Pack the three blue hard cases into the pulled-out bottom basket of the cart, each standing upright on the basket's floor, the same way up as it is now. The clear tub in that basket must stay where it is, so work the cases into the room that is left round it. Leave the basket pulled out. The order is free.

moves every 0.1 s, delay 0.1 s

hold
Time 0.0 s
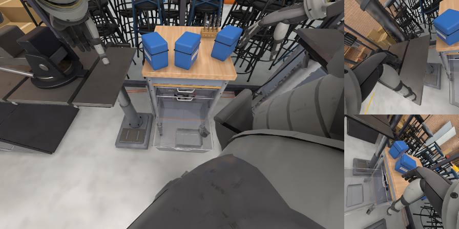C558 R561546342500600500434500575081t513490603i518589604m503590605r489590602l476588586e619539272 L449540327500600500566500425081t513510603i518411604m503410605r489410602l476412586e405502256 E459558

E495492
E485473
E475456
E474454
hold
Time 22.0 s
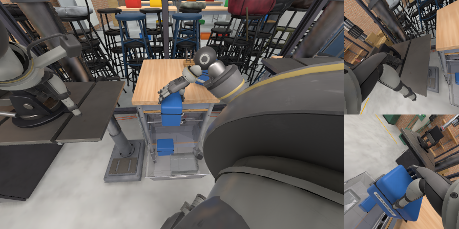C547 R500582349497600507403498477081t506503605i518610590m502603600r487599597l474605571e576580315 L435543307503600509570504429081t513510603i518411604m503410605r489410602l476412586e394508229 E452547

R492552491501500498500
R492552493
R492552494e496517478
R492551494e493517479
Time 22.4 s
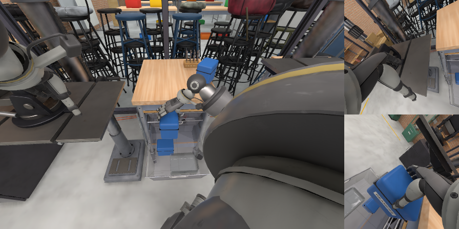C547 R496605345500600508403502477081t506503605i518610590m502603600r487599597l474605571e576587305 L435543307503600509570504429081t513510603i518411604m503410605r489410602l476412586e394508229 E452547

R491551493e492515480
R490551493e491513482
R490551491e490513483
R490550489e489513483
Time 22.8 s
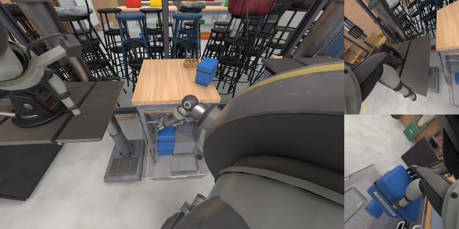C547 R492627343500600508403502477081t506503605i518610590m502603600r487599597l474605571e572594297 L435543307503600509570504429081t513510603i518411604m503410605r489410602l476412586e394508229 E452547

R489549486e488513483
R488548484e486512483
R488547481e485512483
R487546479e485511483
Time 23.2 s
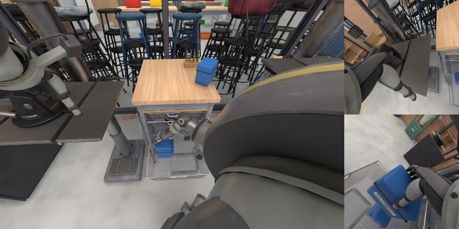C547 R488649337500600508403502477081t506503605i518610590m502603600r487599597l474605571e567600290 L435543307503600509570504429081t513510603i518411604m503410605r489410602l476412586e394508229 E452547

R488542479e485510485
R489536480e486509486
R491528483
R493520487
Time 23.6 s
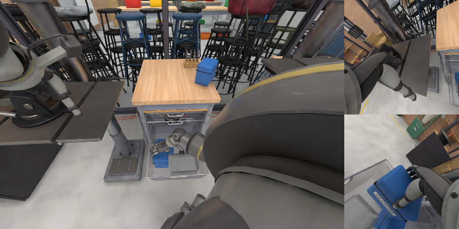C547 R483668329500600508403502477081t506503605i518610590m502603600r487599597l474605571e561604283 L435543307503600509570504429081t513510603i518411604m503410605r489410602l476412586e394508229 E452547

R497510494
R499502497500499500500
hold
R500498500
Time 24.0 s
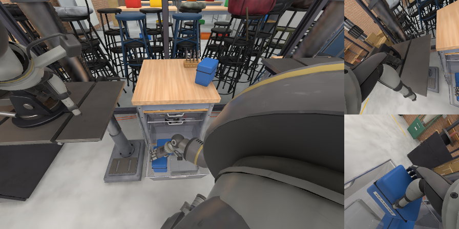C547 R481674325500600508403502477081t506503605i518610590m502603600r487599597l474605571e558605281 L435543307503600509570504429081t513510603i518411604m503410605r489410602l476412586e394508229 E452547

R501500500
R501506501501500500500
R501515501502499500500
R500527501502499500500
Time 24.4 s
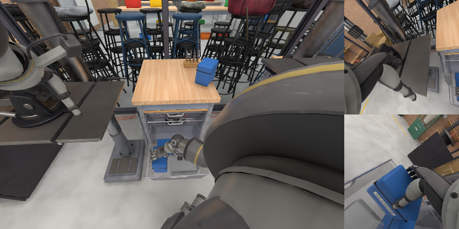C547 R481675325500600509403502477081t506503605i518610590m502603600r487599597l474605571e558605282 L435543307503600509570504429081t513510603i518411604m503410605r489410602l476412586e394508229 E452547

R500536500
R500539500
R500537500
R500529500
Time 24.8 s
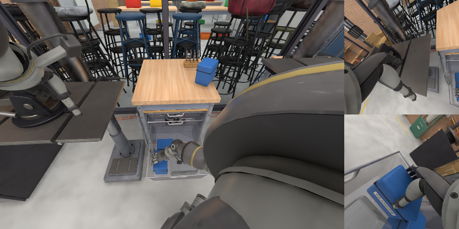C547 R481690326500600510403503476081t506503605i518610590m502603600r487599597l474605571e552607283 L435543307503600509570504429081t513510603i518411604m503410605r489410602l476412586e394508229 E452547

R500521499
R500514499
R499508500
R500503500
